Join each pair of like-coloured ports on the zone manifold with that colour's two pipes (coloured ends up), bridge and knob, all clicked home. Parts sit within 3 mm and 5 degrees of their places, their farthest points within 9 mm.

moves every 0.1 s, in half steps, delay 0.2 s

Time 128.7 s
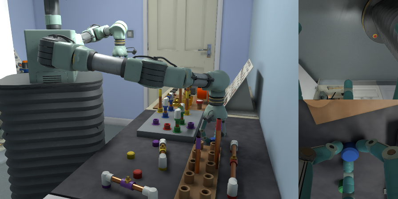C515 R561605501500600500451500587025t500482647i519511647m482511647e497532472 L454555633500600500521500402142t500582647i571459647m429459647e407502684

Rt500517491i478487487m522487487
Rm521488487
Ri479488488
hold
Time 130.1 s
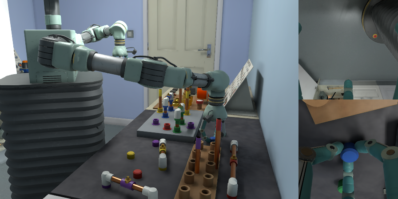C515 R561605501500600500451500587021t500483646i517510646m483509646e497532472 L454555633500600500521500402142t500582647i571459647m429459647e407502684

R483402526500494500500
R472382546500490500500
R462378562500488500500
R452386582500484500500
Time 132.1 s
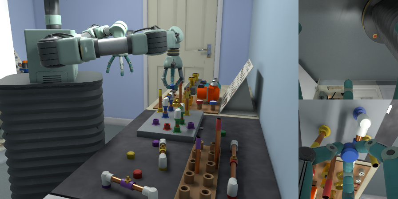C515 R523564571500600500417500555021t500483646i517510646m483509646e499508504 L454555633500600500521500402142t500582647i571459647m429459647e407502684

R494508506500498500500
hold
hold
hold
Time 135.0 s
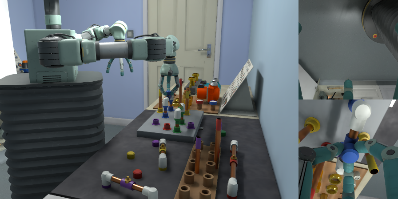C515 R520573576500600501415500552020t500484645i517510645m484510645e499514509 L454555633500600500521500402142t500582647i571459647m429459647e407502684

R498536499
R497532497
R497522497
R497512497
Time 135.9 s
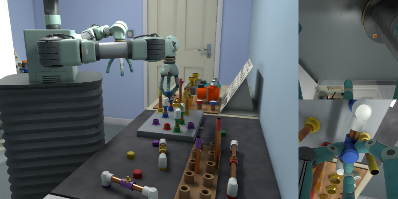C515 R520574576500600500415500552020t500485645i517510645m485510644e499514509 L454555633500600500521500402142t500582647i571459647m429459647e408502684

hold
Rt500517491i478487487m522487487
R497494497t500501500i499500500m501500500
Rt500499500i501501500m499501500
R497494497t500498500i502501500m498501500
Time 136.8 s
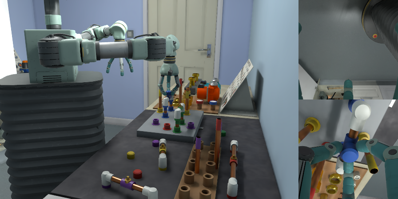C515 R520573576500600500415500552027t500481646i520511646m481511646e499513509 L454555633500600500521500402142t500582647i571459647m429459647e407502684

R487446402500488500500t500490501i505503501e510476403
R483466376500484500500i503502501m496502501
R480484360500482500500
R478494354500482500500
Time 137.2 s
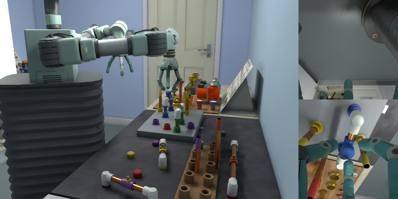C515 R519564570500600500413500549040t500472646i524514646m476515646e500509501 L454555633500600500521500402142t500582647i571459647m429459647e407501684

R478500354500482500500
R477504355498482501500
R477506355498480501500
R476510353498480501500
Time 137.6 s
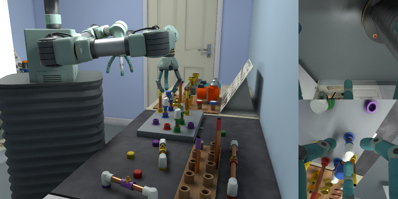C515 R517563548500600501409500541043t500470646i525515646m474515647e500508479 L454555632500600500521500402142t500582647i571459647m429459647e407501684

R478512352501480502500
R478516354501482502500
R479520356500482500500
R479526356498482501500
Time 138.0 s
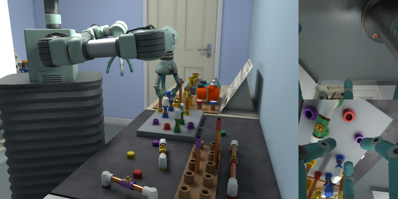C515 R513564525500600500405500531043t500470646i525515646m474515647e494508457 L454555633500600500521500402142t500582647i571459647m429459647e407501685

R480530358498482501500
R480534358498482501500
R478540360500482500500
R479548364500482500500
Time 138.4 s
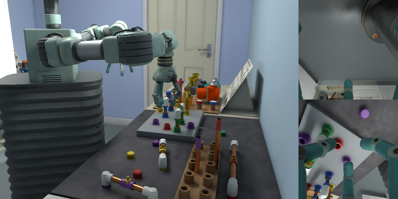C515 R510568503500600500402500522043t500470646i525515646m474515647e484510438 L454555632500600500521500402142t500582647i571459647m429459647e407501685

R479558370500484500500
R480568381500484500500
R484574400498488501500
R487576422498490499500
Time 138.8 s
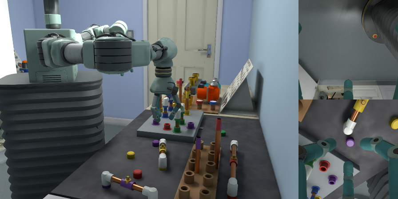C515 R508575482500600501401500512043t500470646i525515646m474515647e470513422 L454555632500600500521500402142t500582647i571459647m429459647e407501684

R492564452
R494548475
R497526490500498500500
hold
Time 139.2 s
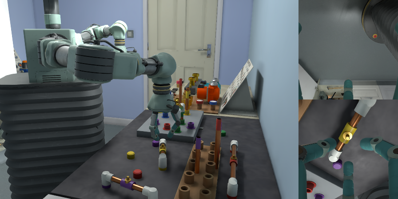C515 R505587468500600500400500506043t500470646i525515646m474515647e461517415 L454555632500600500521500402142t500582647i571459647m429459647e407501684

R498502499
hold
hold
hold
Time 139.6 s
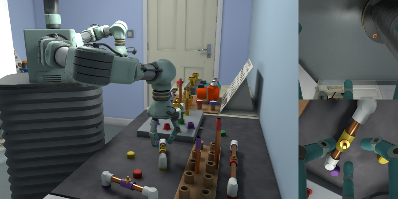C515 R505591467500600500400500505043t500470646i525515646m474515647e460519414 L454555632500600500521500402142t500582647i571459647m429459647e407501684

hold
hold
R499498504
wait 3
R498496501
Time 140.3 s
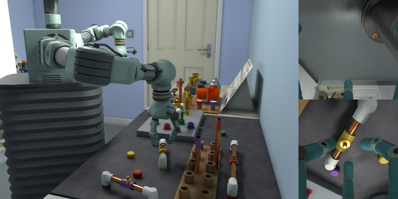C515 R505591467500600500400500505043t500470646i525515646m474515647e460519414 L454555632500600500521500402142t500582647i571459647m429459647e407501684

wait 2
R498510499
R498526499
R498538499
R498540501t500503500i497498500m504498500
R498532501t500504500i496498500m504497500
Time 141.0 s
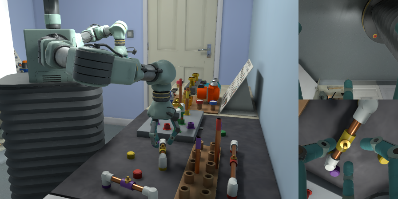C515 R505592467500600500400500505043t500470646i525515646m474515647e460519415 L454555632500600500521500402142t500582647i571459647m429459647e407501684

R498522501i496498500m504497500
Rt500504500i496498500m504497500
Rt500504500i496498500m505497500
Rt500504500i496498500
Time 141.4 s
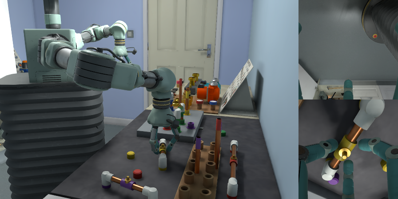C515 R505598467500600500400500505037t500473646i523513646m477513647e461521415 L454555632500600500521500402142t500582647i571459647m429459647e407501684

Rt500501500i499499500m502499499
Rt500509496i488492494m513492493
Rt500519491i477486486m524486485
Rt500525487i471482480m529482479
Ri477484483m523484483
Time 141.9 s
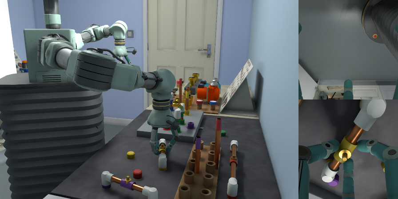C515 R505599467500600500400500505029t500476646i519512646m481511646e461522415 L454555632500600500521500402142t500582647i571459647m429459647e407501684

Rt500525487m518484486
hold
hold
R498482501500502500500
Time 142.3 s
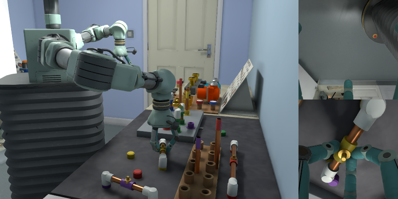C515 R505599467500600500400500505014t500477646i506509641m494509641e461522415 L454555632500600500521500402142t500582647i571459647m429459647e407501684

R499462502
R502426512499506498500
R504396526499512498500
R505374544499520498500
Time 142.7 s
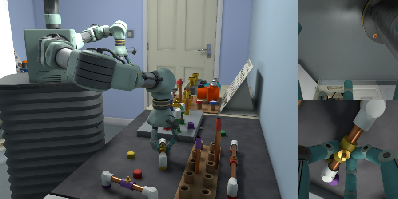C515 R505597467500600500400500506014t500478646i507509641m495509641e461521415 L454555632500600500521500402142t500582647i571459647m429459647e407501684

R509368562500528500500e541450531
R512372580500536500500
R517382595500542500500
R518396605500548500500
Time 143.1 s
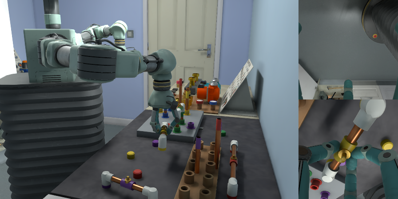C515 R506581472501600500401501514014t500478646i507509641m495509641e463516417 L454555632500600500521500402142t500582647i571459647m429459647e407501684

R519412611500550500500
R517428612500552500500
R518440614499552498500
R518450614499554498500
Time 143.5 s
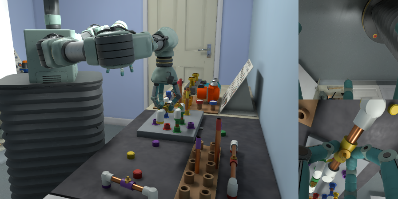C515 R509564487501600500407501537014t500478646i507509641m495509641e474509427 L454555632500600500521500402142t500582647i571459647m429459647e407502684

R518460614499554498500
R520468613500554500500
R519478611500552500500
R520486613500552500500
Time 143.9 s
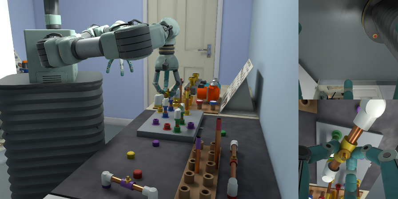C515 R513556505501600499422502562014t500478646i507509641m495509641e485505441 L454555632500600500521500402142t500582647i571459647m429459647e407502684

R519492611499552498500
R518496614499552498500
R517496612501552498500
R517498612501552498500
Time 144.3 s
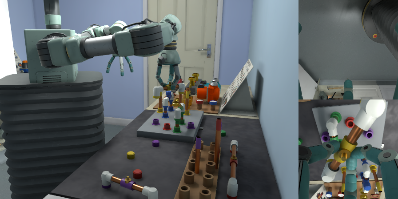C515 R516553523500600498442502582014t500478646i507509641m495509641e494504458 L454555633500600500521500402142t500582647i571459647m429459647e407502684

R519500611502552499500
R519500611500552500500
R519502611500552500500
R519502611499552498500
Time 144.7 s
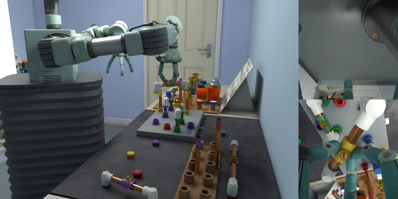C515 R519553541501600498467502594014t500478646i507509641m495509641e499505475 L454555633500600500521500402142t500582647i571459647m429459647e407502684

R519504611499552498500
R519504609499552498500
R518506607500552500500
R517508597500548500500
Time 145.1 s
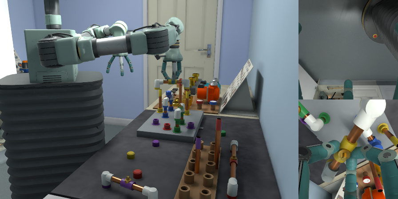C515 R523554558500600497495503600014t500478646i507509641m495509641e500506494 L454555633500600500521500402142t500582647i571459647m429459647e407502684

R513510584500542500500
R510512562499530498500
R506512540501520498500
R502508520
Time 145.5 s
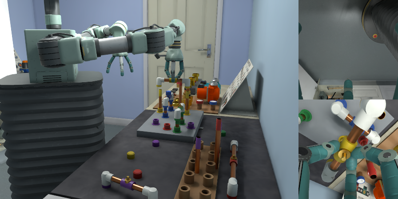C515 R526556575498600497521504598014t500478646i507509641m495509641e497507513 L454555633500600500521500402142t500582647i571459647m429459647e407501684

hold
hold
hold
hold
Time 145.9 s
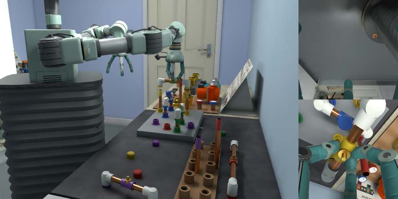C515 R527558580499600497530503595014t500478646i507509641m495509641e496508519 L454555633500600500521500402142t500582647i571459647m429459647e407501684

hold
R497496497
R496496495
hold
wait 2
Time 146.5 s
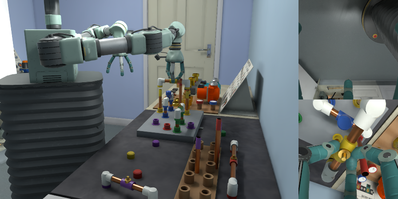C515 R527558580499600497530503595014t500478646i507509641m495509641e496508519 L454555633500600500521500402142t500582647i571459647m429459647e407501684

hold
R499504496500504500500
R499512496499504498500
R499518496
R499518496499502498500
R499520496
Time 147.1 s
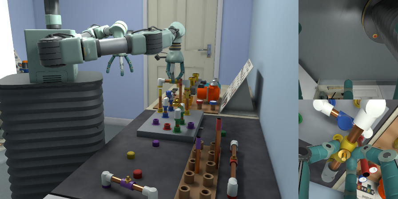C515 R527558580499600497531503595014t500478646i507509641m495509641e496508519 L454555633500600500521500402142t500582647i571459647m429459647e407501684

R499522496
R497518497
hold
hold
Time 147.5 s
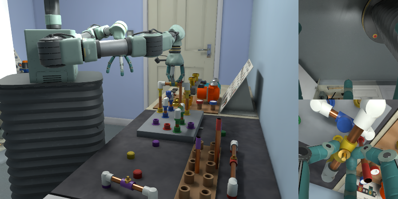C515 R527562580500600497532503595014t500478646i507509641m495509641e496511519 L454555633500600500521500402142t500582647i571459647m429459647e407501684

hold
hold
R497506497t500529484i479482481m520482481
R497516497t500530483i478482480m521481480
R497526497m521481479
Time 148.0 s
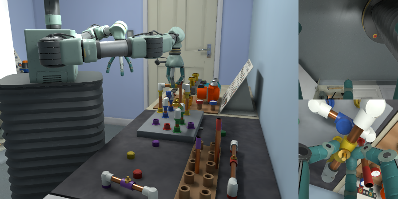C515 R527564580500600497532503595014t500478646i507509641m495509641e496512518 L454555633500600500521500402142t500582647i571459647m429459647e407501684

R497528497
R497528497
R498536499
R499536498
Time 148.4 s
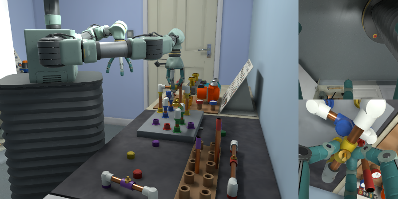C515 R527566580500600497532503595013t500478645i506510641m495510641e496514518 L454555633500600500521500402142t500582647i571459647m429459647e407501684

R498534499499500502500
R498522499
R498510499
R498498499
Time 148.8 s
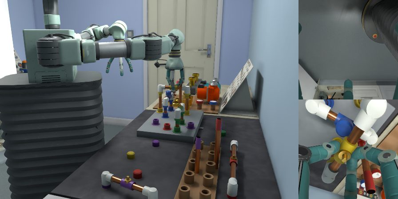C515 R527566580501600497532503595013t500478645i506509641m496510640e496514519 L454554632500600500521500402142t500582647i571459647m429459647e408501684

R498490499
R498488499
hold
hold
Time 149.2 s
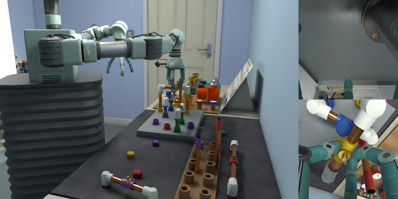C515 R527566580499600496532504595013t500478645i506510641m496510641e496513519 L454555633500600500521500402142t500582647i571459647m429459647e408502684

hold
R496492499t500516493i488490491m511489491
Rt500500499i499500500m501500500
R498494499t500499500i501501500m499501500
R498492499t500498500i502502500m498502500
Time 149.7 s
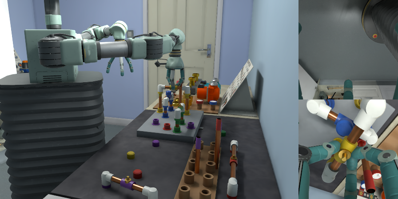C515 R527566580499600496532504595013t500478645i506510642m496510641e496513519 L454555633500600500521500402142t500582647i571459647m429459647e407501684

R497480497t500497500i503502500m498502500
R498462492t500502499i499499499m501499499
R505440469500494500500i500499500m501499500
R515428441500486500500t500504500i505500502m493500502
